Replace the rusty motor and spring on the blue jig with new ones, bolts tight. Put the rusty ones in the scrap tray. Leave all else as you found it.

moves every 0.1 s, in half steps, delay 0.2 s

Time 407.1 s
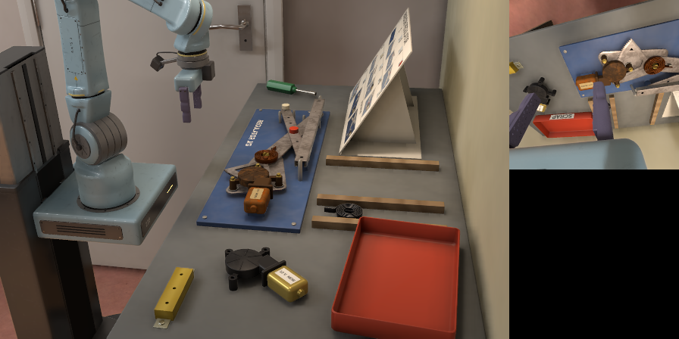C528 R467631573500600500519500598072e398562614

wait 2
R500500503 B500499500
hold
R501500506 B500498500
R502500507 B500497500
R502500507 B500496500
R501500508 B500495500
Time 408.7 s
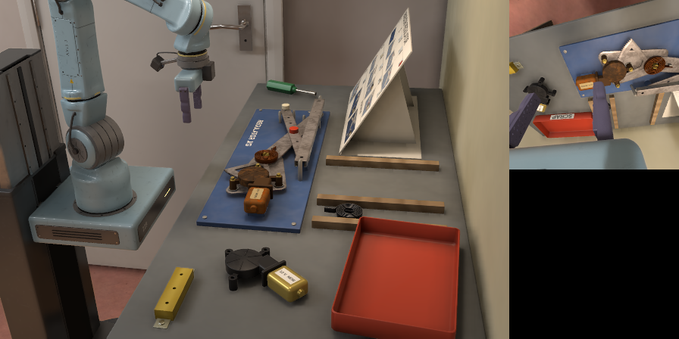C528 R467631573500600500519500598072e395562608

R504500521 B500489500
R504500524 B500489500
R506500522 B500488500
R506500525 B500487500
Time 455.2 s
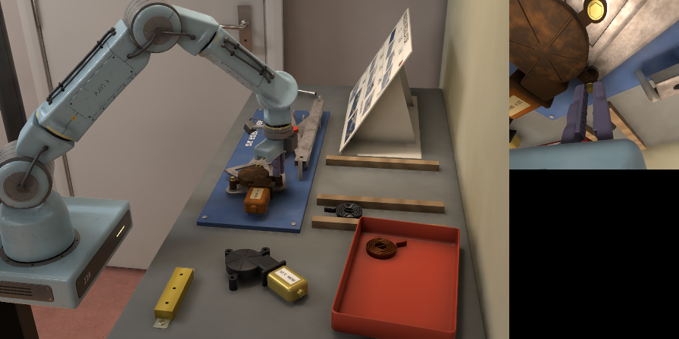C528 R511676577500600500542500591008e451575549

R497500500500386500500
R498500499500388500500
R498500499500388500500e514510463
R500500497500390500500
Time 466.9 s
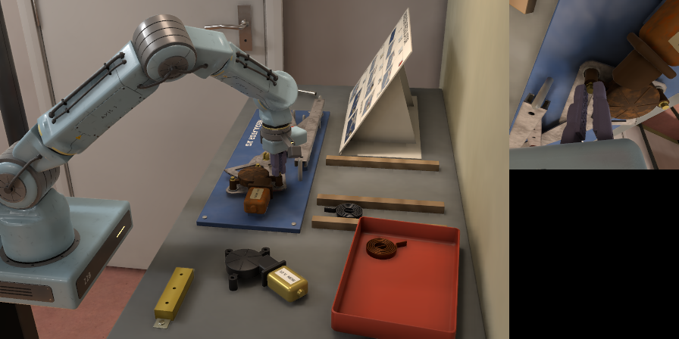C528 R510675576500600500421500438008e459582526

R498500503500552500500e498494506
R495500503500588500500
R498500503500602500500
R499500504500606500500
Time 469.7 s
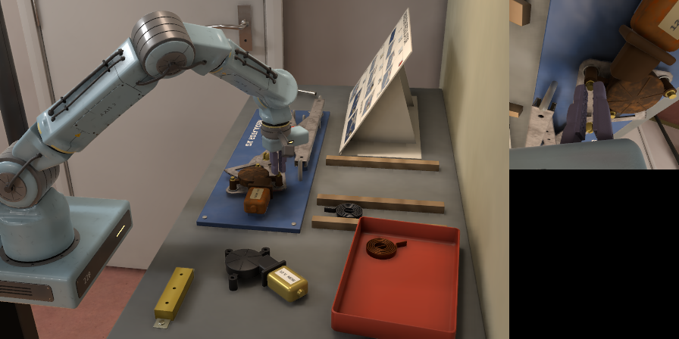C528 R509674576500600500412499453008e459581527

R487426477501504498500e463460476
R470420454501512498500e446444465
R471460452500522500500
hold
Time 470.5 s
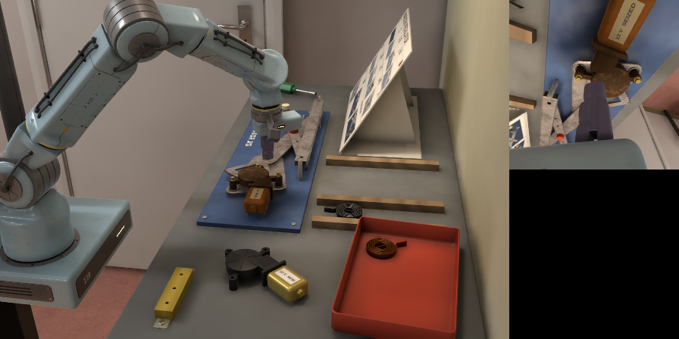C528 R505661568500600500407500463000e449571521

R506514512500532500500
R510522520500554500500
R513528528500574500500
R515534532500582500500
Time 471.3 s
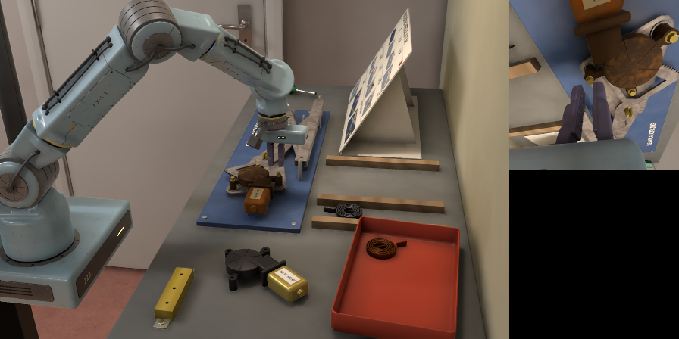C528 R508669575499600500405499531012e453575532

hold
hold
hold
R500508500501502498500
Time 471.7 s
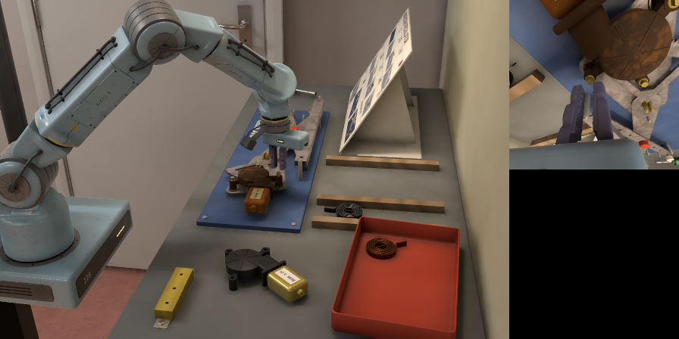C528 R509671577499600500413499549012e454576535

R500518500501504498500
R499520502
R499514502
R503508500
R504506498
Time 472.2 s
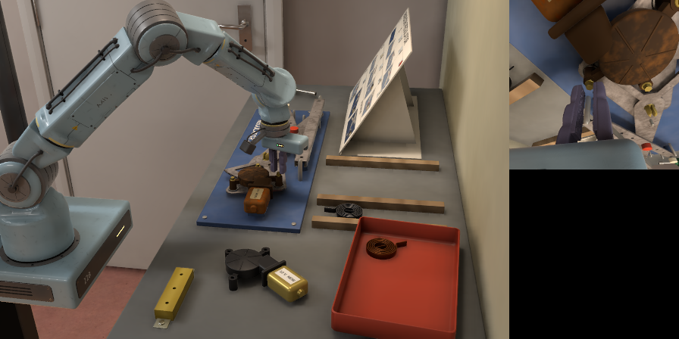C528 R509674577500600500414500551012e456577535

hold
hold
R500500500500500500488
hold
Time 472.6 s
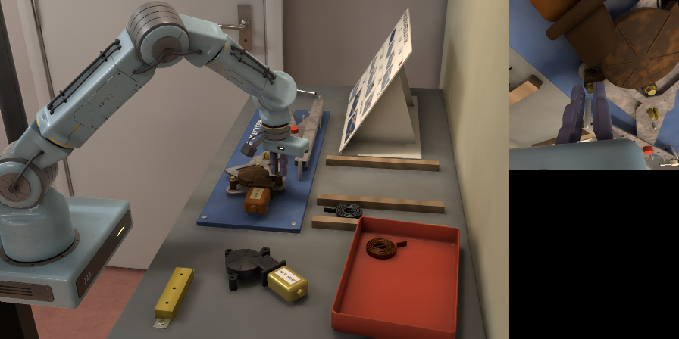C528 R509675577500600500414500551012e456578535

hold
hold
hold
hold
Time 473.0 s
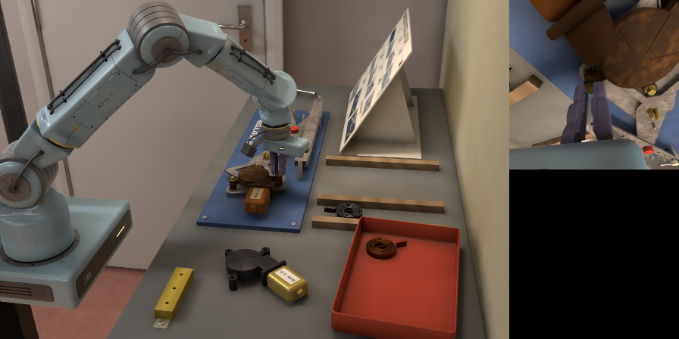C528 R509675577500600500414500551008e456578535

hold
hold
R498500499500454500500
R498500496500412500500
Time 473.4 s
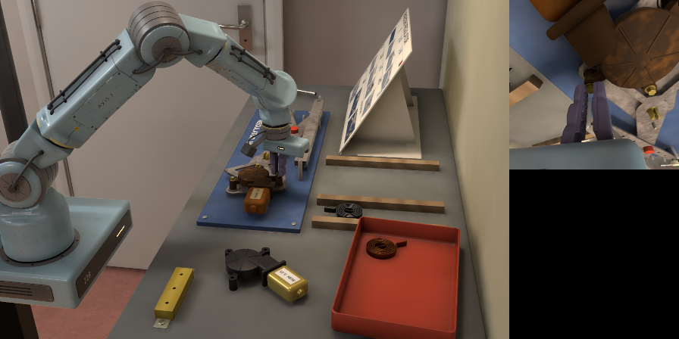C528 R509675577500600500414500551008e456578535

R500500497500432500500
R501498498498474499500
R500494500
R500492500
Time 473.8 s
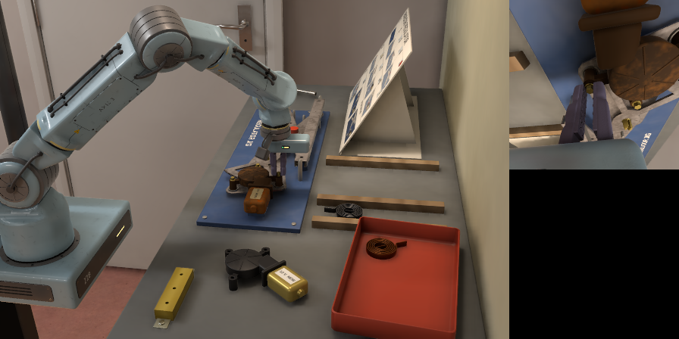C528 R509675577500600500401499511009e457579532

R500490500
hold
hold
hold
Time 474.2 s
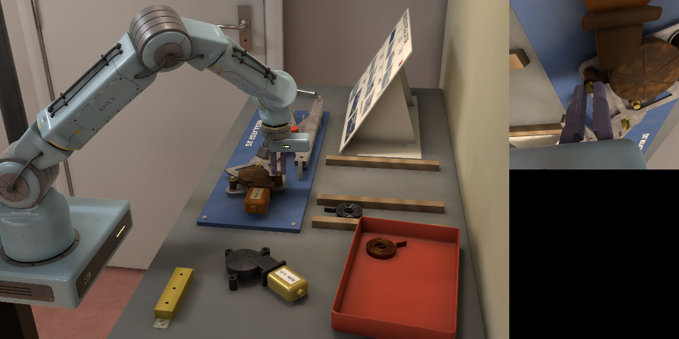C528 R509674577500600500400500510009e457579532

hold
hold
R500480500
R498458496
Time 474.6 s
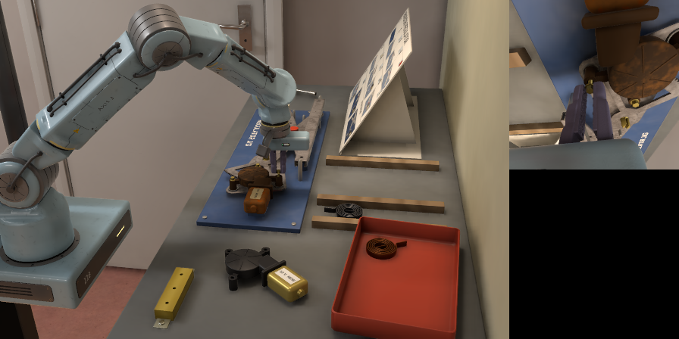C528 R509674577500600500400500510009e457579532

R486440479500502500500e468466475
R472436455500508500500
R457454428500528500500
R445480411502548501500
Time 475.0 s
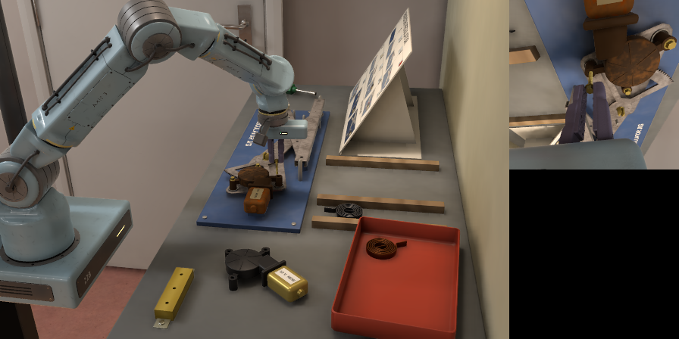C528 R506662572501600500401501512009e450571527

R442496402500552503500
R441500400499546502500
R440500402500544500500
R440500402500542500500
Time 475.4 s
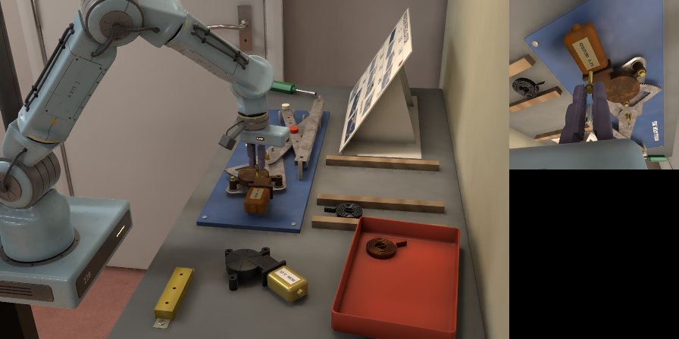C528 R496660554500600500410500543009e439563521

R441500400500542500500
R441500400499542502500
R441500403499542502500
R441502400500544500500
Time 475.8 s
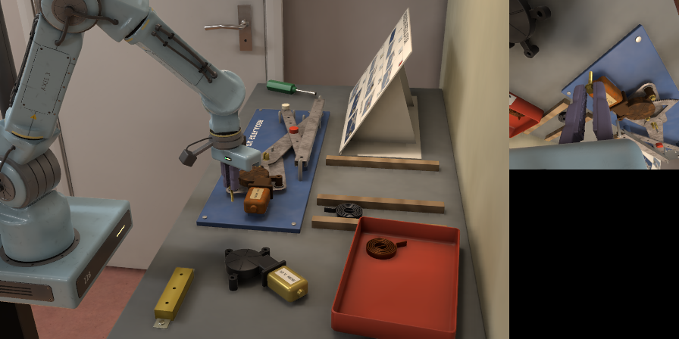C528 R482660532500600500428500570009e425555515

R441500400500544500500
R441500403500542500500
R443500404500542500500
R441500403499542502500
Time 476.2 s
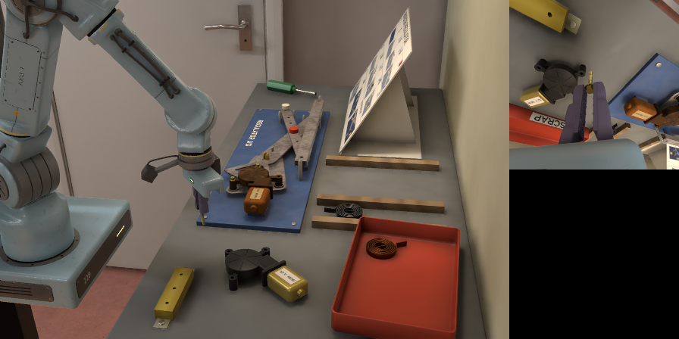C528 R467660508500600500459500591009e410550512

R443504404499544502500
R448510414500544500500
R464518439500528500500
R479524466
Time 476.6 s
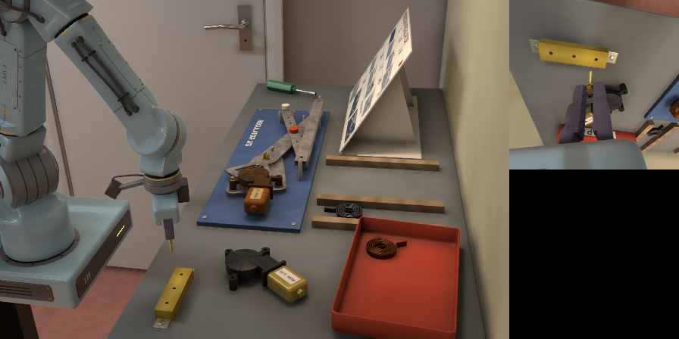C528 R455661487500600500491500600009e404549508

R493518487
R498506496
hold
hold
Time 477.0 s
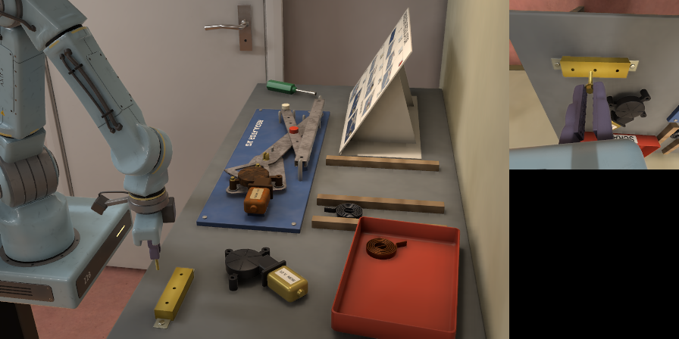C528 R452664483500600500495500600009e405550505

hold
R504502495500516500500
R506504489500534500500
R509508482500556500500
R511510476500576500500
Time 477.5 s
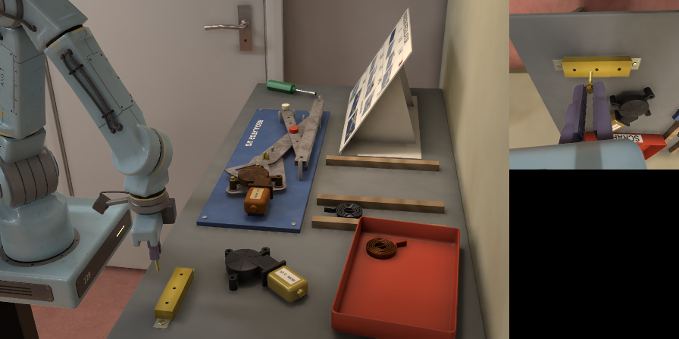C528 R453665482500600500507500600009e406551505

R514512473500588500500e521512486
R514512473500590500500e523512487
R510510477500588500500
R511512483500578500500
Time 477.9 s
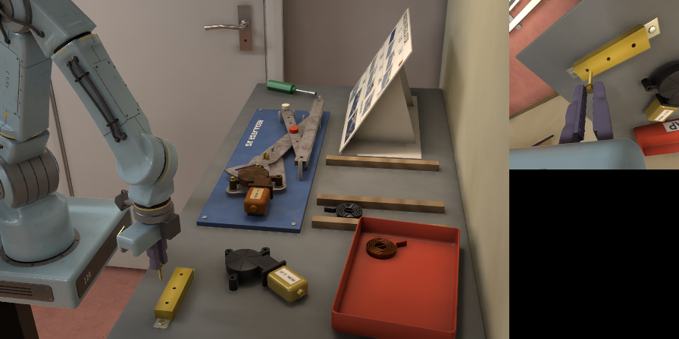C528 R455667477500600500558500582009e410552503

R508520486500548500500
R505528487
R503520492500502500500
hold
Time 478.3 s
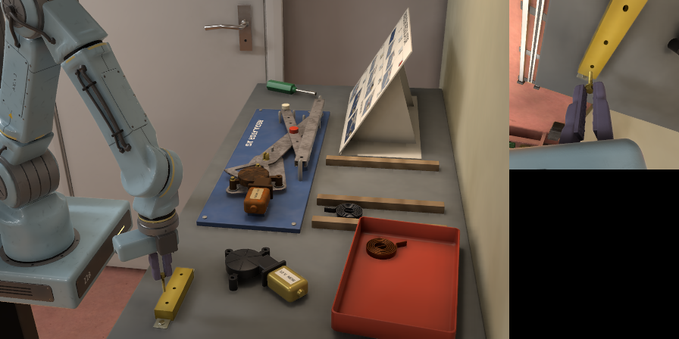C528 R457671473499600500588500547009e415555502

hold
hold
hold
R500506500
R500510500
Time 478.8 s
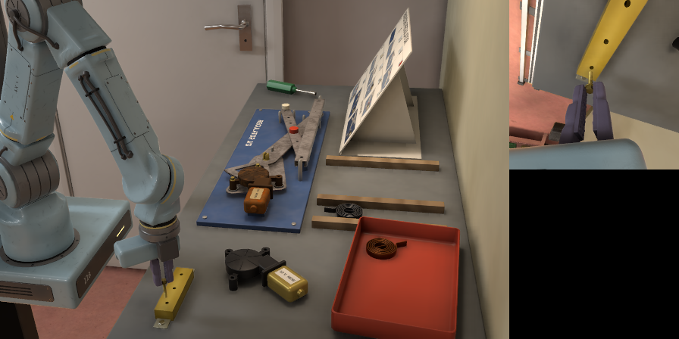C528 R458672472500600500588500547009e417556500

R500512500
R500512500
R500514500
R500512500
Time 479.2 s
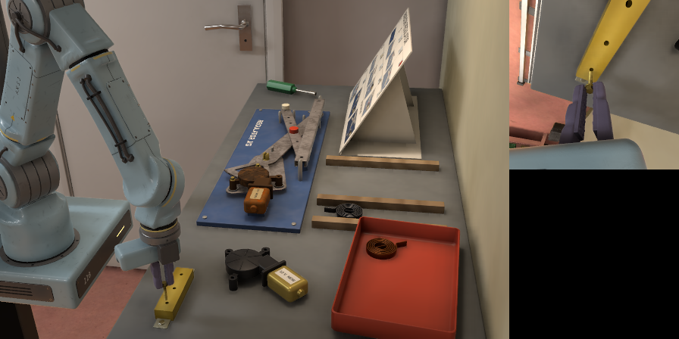C528 R458674472500600500588500547009e418557499

R500508500
hold
hold
hold
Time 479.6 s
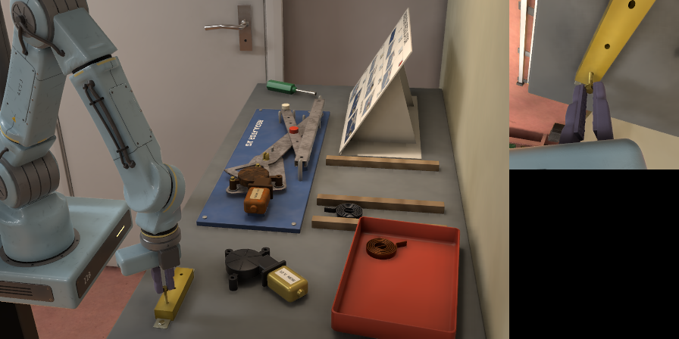C528 R458677472500600500588500547009e420558498

R500506500
R500514500
R500518500
R500516500
R500510500
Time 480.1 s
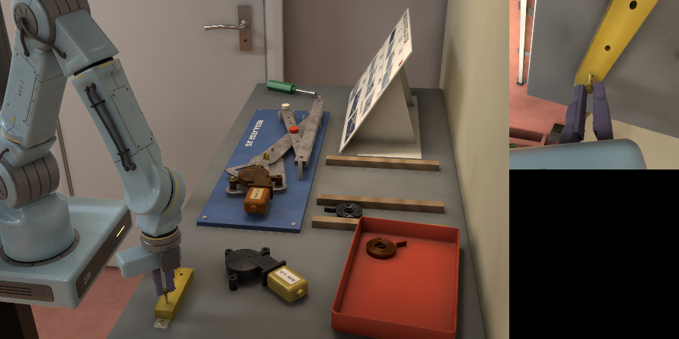C528 R458678472500600500588500547009e421558497

hold
hold
R500502500
R500500500501500498510
hold
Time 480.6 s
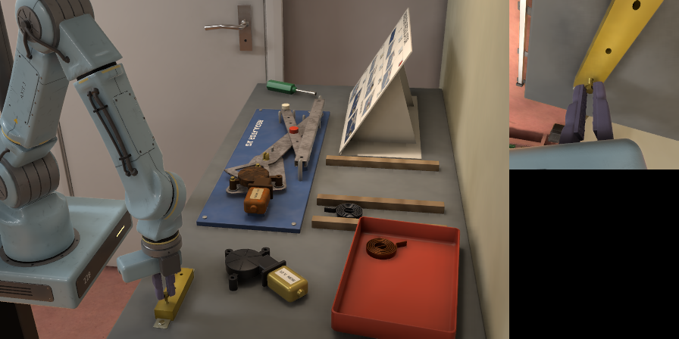C528 R458680472499600500588500547009e422559497

hold
hold
hold
R500500500500500500492
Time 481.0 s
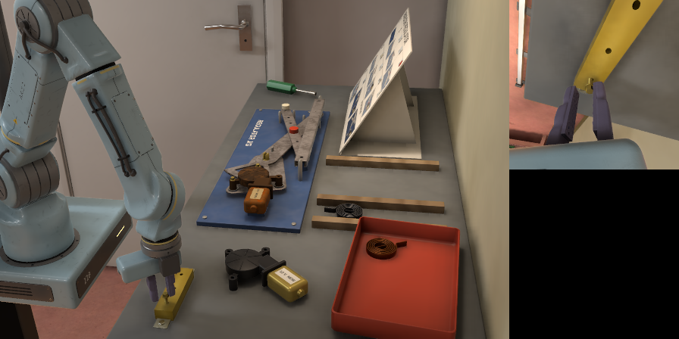C528 R458680472500600501588500547019e422559496

hold
hold
hold
hold
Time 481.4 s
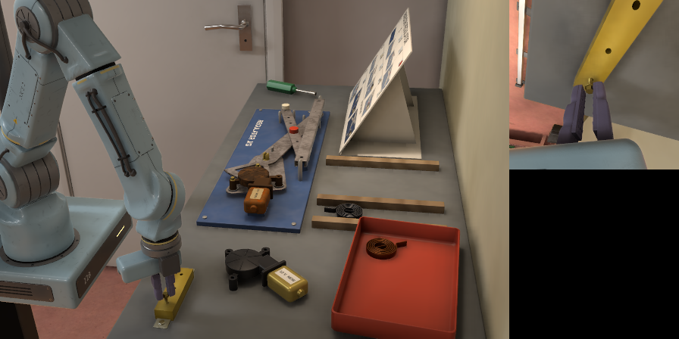C528 R458680472500600501588500547011e422559496

R502496501
R502490501
R502470501
R504452508500498500500
R514452541500488500500
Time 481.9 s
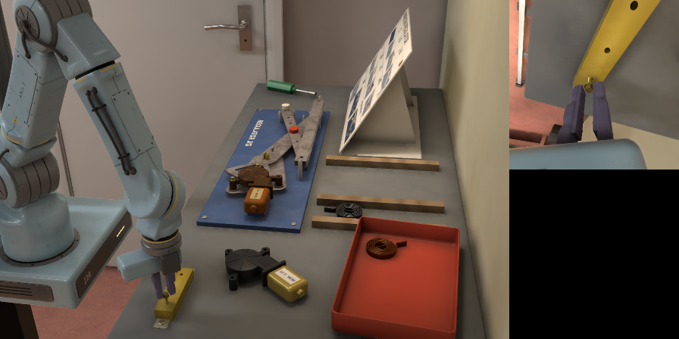C528 R458678473500600501588500547011e420558498

R526462577500476500500
R535480598499466502500
R536494607500460500500
R536500607500458500500
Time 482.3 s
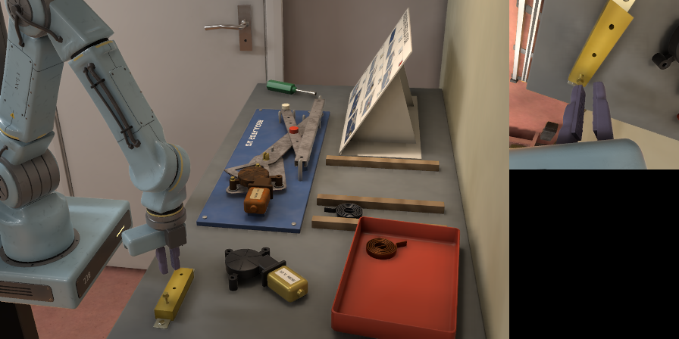C528 R461669481500600500584500555011e416554505

R534500606500460500500
R536500610500462500500
R537500608500464500500
R537500608500462500500
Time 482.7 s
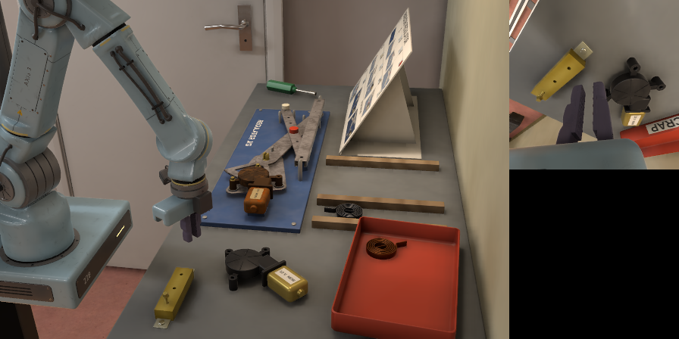C528 R470669508500600500560500580011e420553516

R536500607500462500500
R534500606501462498500
R536500607503462500500
R536500607502462501500
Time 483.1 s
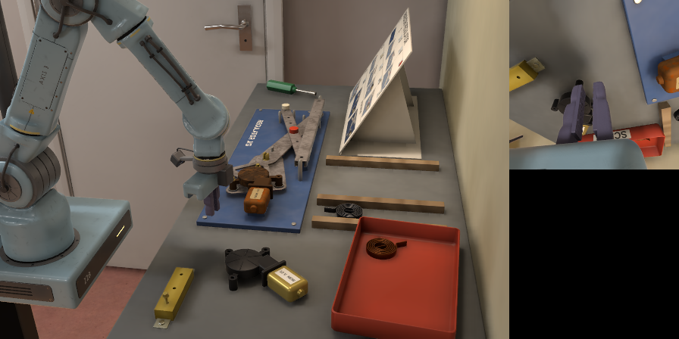C528 R477668528500600499539501592011e425555522

R536502607500462500500e539522531
R536500607500462500500
R536500607500462500500
R536500607501462498500
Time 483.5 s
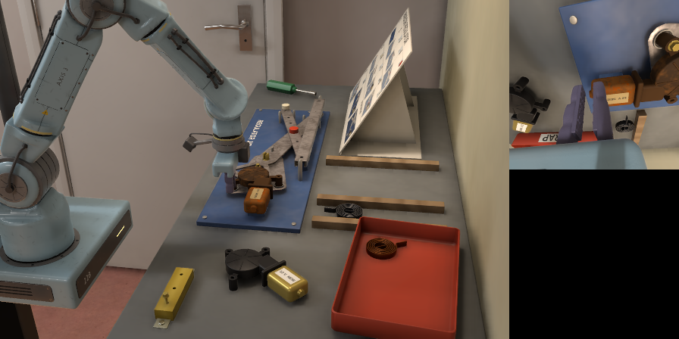C528 R485669552500600500510500599011e433558530

R536500607501462498500
R536502604500458500500
R533504597500458500500
R524510570500474500500
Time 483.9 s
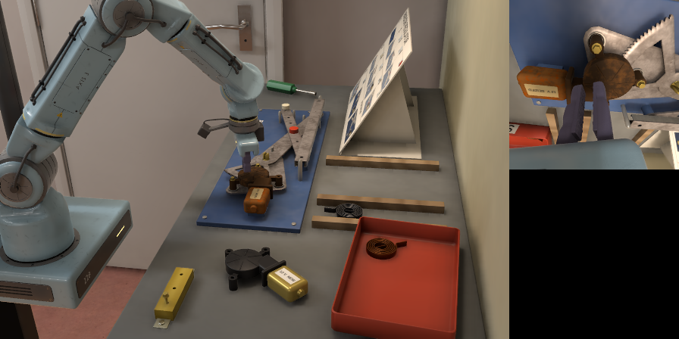C528 R494669578500600500477500597011e444567541

R515514542
R506510518501500498500
hold
hold
